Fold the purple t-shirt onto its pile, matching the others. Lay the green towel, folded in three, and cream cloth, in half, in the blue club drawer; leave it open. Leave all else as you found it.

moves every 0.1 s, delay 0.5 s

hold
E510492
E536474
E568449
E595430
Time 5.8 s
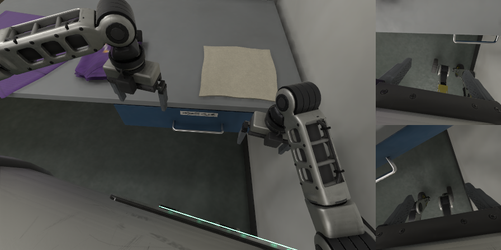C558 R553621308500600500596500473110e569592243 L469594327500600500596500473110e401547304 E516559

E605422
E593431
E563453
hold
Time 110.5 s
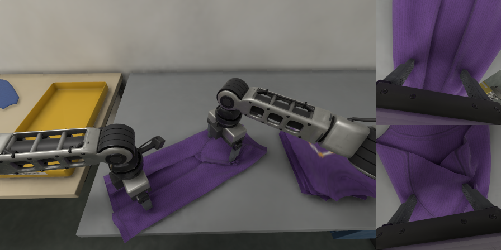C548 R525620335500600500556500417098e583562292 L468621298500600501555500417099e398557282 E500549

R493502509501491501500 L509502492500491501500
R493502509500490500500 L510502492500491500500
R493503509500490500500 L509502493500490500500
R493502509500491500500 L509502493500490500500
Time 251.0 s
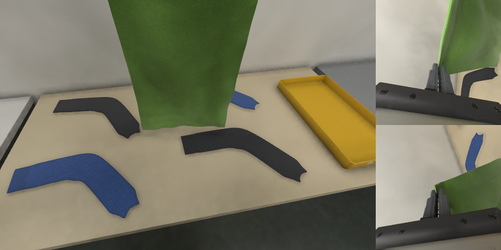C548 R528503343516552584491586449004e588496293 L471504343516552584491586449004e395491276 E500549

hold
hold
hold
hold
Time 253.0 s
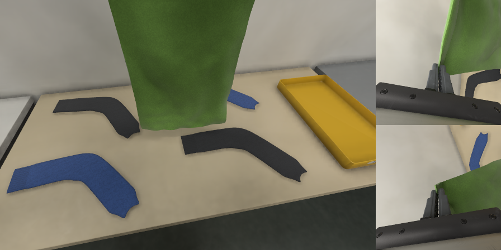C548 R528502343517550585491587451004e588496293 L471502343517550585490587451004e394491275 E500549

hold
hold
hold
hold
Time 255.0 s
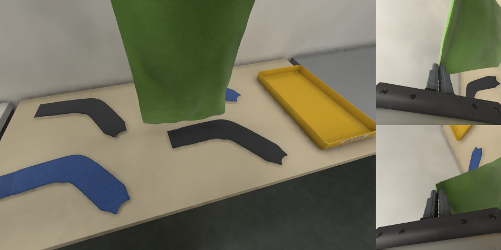C549 R528502343517550585491587451004e588496293 L471502343517550585490587451004e394491275 E500549

B461503420
B461503420
B461503421
B462502424
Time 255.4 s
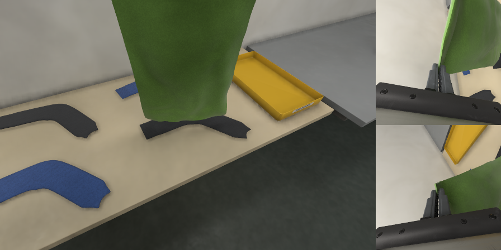C548 R528502343517550585490587451004e588496293 L471502343517550585491587451004e395491276 E500549

B465502427
B467502432
B470502438
B473502446
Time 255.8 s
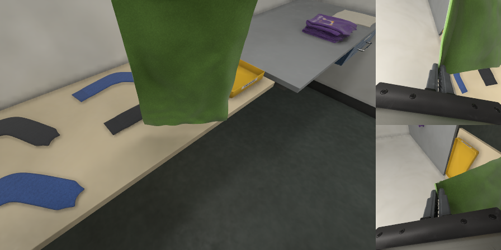C548 R528502343517550585490587451004e588496293 L471502343517550585490587451004e394491276 E500549

B477501454
R499500501 B482501462
R499500501 B487500472
L499500501 B491500482
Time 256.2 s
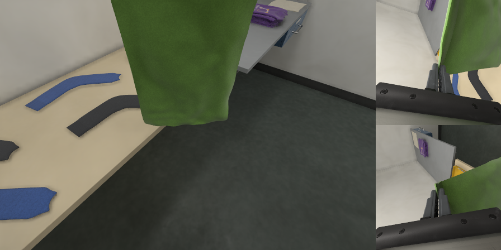C548 R528502343517550585490587451004e589496290 L471502343517550585490587451004e396491276 E500549

R499500501 L498500500 B496500491
R499500501500500500500 B502500493
B511500485
L500501502 B519499470
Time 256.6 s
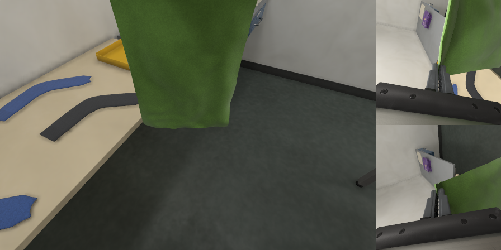C548 R528502343517550585490587451004e588496293 L471502343517550585490587451004e394491276 E500549

R502501502 L502501503 B527499457
B534498446
R501500500 B540498437
L501501501 B544497430
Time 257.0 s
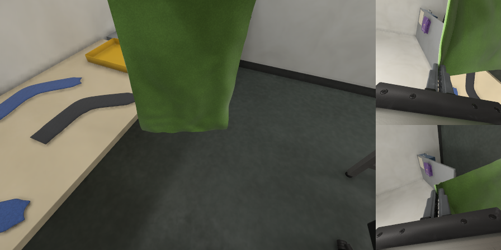C548 R528502343517550585490587451004e588496294 L471502343517549585491587451004e395491278 E500549

B547497426
R502500500 B548497425
B547497426
B544497430
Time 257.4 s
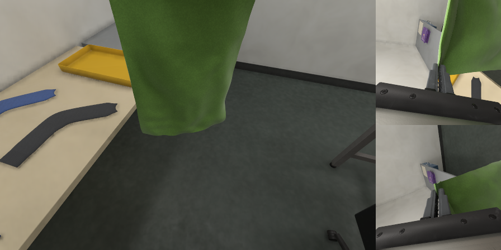C548 R528502343517550585490587451004e588496294 L471502343517550585491587451004e394491276 E500549

R500500499 B540497436
B535498444
B529499455
R499499499 B521499467
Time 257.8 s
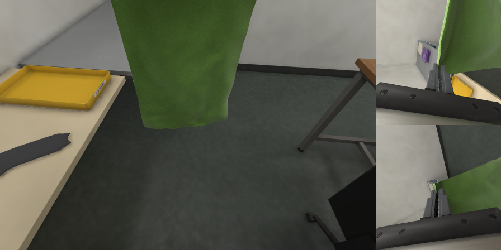C548 R528502343517550585490587451004e590496293 L471502343517550585491587451004e396491281 E500549

L498499498 B512499480
R499499499 B504500493
B503500500
B507500501
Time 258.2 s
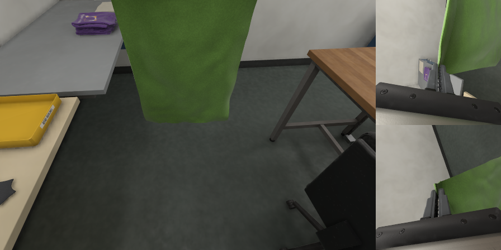C549 R528502343517550585490587451004e588496293 L471502343517550585490587451004e394491276 E500549

B513500500
B518501500
B523500500
R499500500 B528500500
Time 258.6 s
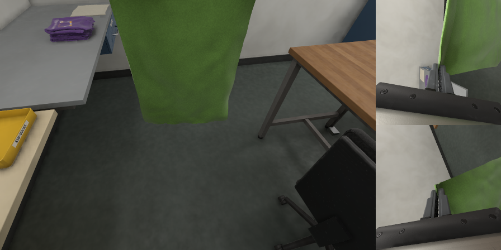C548 R528502343517550585490587451004e587496294 L471502343517550585490587451004e394491276 E500549

B532500501
B536500501
B540500501
B545500500
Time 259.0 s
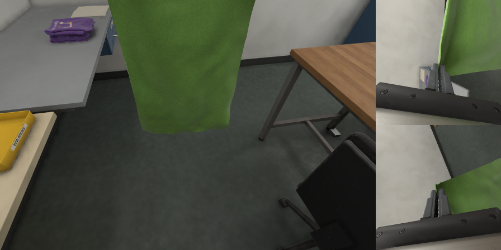C548 R528502343517550585490587451004e587496295 L471502343517550585490587451004e394491277 E500549

B549500500
B552500501
B555500501
B558500501
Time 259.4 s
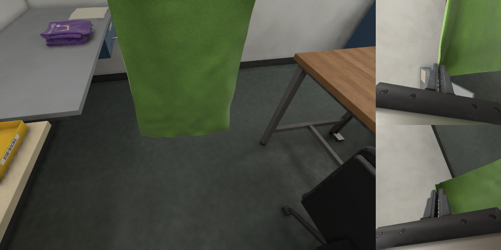C548 R528502343517550585490587451004e587496293 L471502343517550585491587451004e394491276 E500549

B561500501
B564500501
B567500501
B569500501
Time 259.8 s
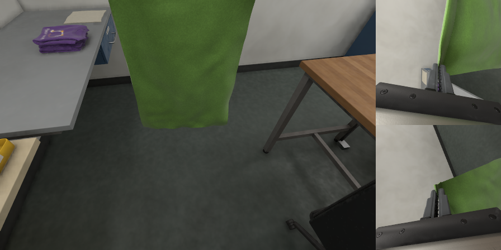C548 R528502343517550585490587451004e587496293 L471502343517550585491587451004e394491276 E500549

B571500501
B572500501
B573500501
B574501501
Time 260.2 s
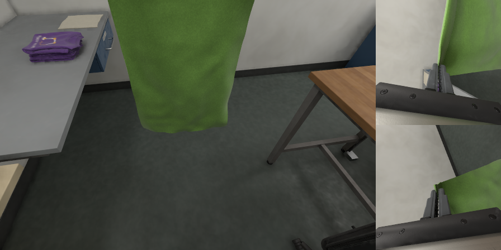C548 R528502343517550585490587451004e587496293 L471502343517550585491587451004e394491276 E500549

B575501501
B576500502
B575500502
B575500501
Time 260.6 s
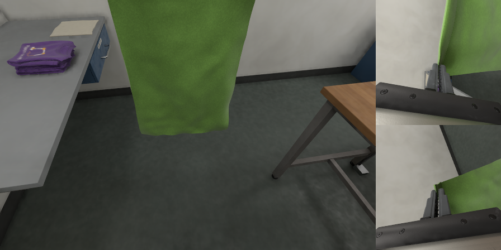C548 R528502343517550585490587451004e587496297 L471502343517550585491587451004e394491280 E500549

B574500501
B573500501
B572500501
B570500501
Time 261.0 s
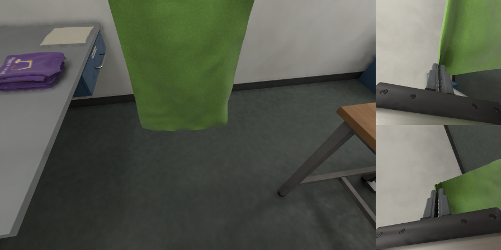C548 R528502343517550585490587451004e588496293 L471502343517550585491587451004e394491276 E500549

B568500501
B566500501
B564500501
B561500501
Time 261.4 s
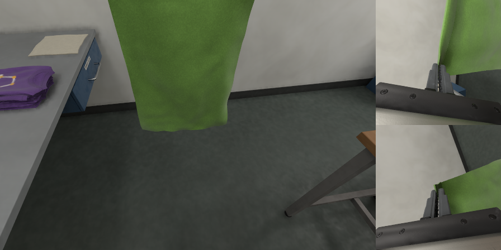C548 R528502343517550585490587451004e587496293 L471502343517550585491587451004e394491275 E500549

B557500501
B554500501
B551500501
B547500501
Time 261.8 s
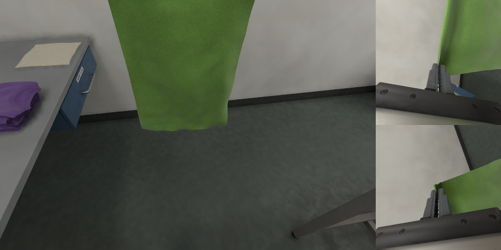C548 R528502343517550585490587451004e587496293 L471502343517550585491587451004e394491276 E500549

B543500500
B539500500
B535500501
B530500501
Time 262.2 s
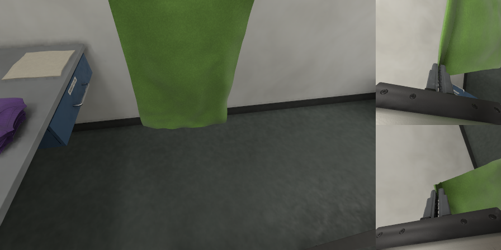C548 R528502343517550585490587451004e587496293 L471502343517550585491587451004e394491276 E500549

B525500500
B521500500
B516500500
B512500500
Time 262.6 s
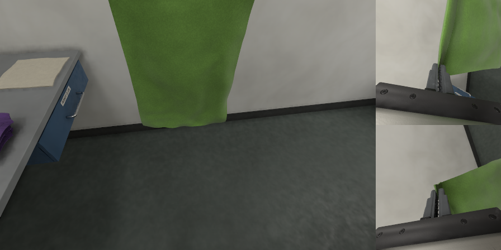C548 R528502343517550585490587451004e587496293 L471502343517550585491587451004e394491275 E500549

B507500500
B502500501
B500500505
B501500511
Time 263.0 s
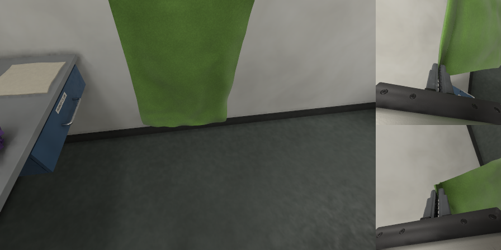C548 R528502343517550585490587451004e587496293 L471502343517550585491587451004e394491275 E500549

B502500517
B503500524
L499500500 B503500530
B504500536
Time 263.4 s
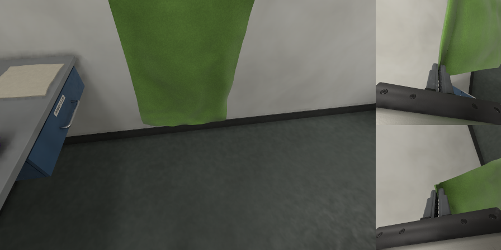C549 R528502343517550585490587451004e587496294 L471502343517550585491587451004e394491275 E500549

R499500500 B504500541
L499500500 B505500547
B505501552
B506501557
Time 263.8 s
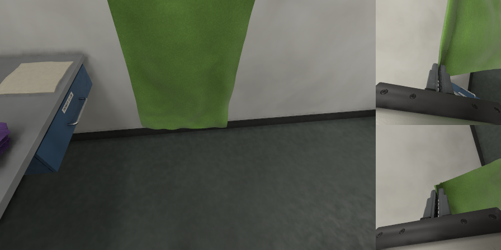C548 R528502343517550585490587451004e587496293 L471502343517550585490587451004e394491275 E500549

R499500500 B506500562
R499500500500499500500 B506500566
B507500570
L499500499 B507501573
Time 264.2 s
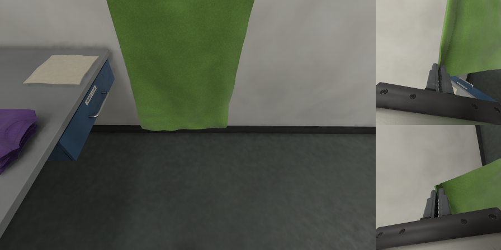C548 R528502343517550585490587451004e586496296 L470502343517550585490587451004e393491273 E500549

L499500500 B508501577
B508501579
B508500581
B508500583
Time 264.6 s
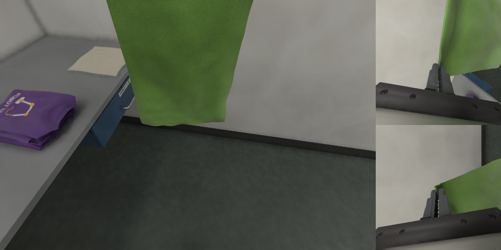C548 R527502343517550585490587451004e587496293 L470502343517550585490587451004e394491275 E500549

B508501585
L499500500 B509501585
B509501585
B508500585
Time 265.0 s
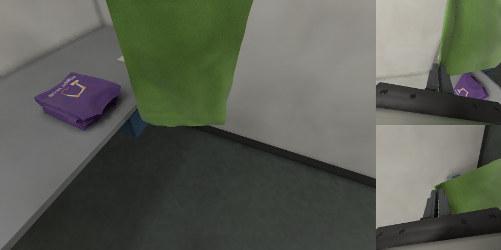C548 R527502343516550585490587451004e587496293 L470502343517550585490587451004e394491275 E500549

B508501584
B508501583
L500500500500499500500 B508501582
B508500580
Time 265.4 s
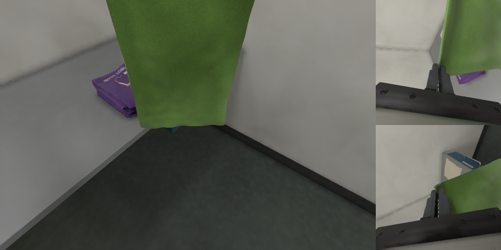C548 R527502343516550585490587451004e585496297 L470502343517550585490587451004e392491272 E500549

B508500577
B507500573
B507501570
B507501567
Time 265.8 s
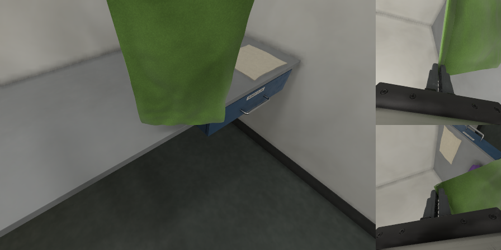C548 R527502343516550585490587451004e587496294 L470502343517549585490587452004e394491275 E500549

R500499500500500499500 B506500562
B505500557
B505500553
B505500548
